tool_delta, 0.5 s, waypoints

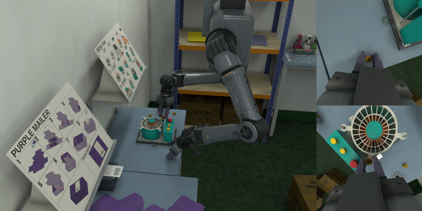R 26 1029 1615, -11 98 -17, -82 1 57, 27. L 62 1114 1361, -43 85 31, 58 0 82, 27. Base. Camera 1134, 0 51 86, 100 0 0

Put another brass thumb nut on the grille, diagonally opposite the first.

R505501502501476482500 L500500500 B500500500
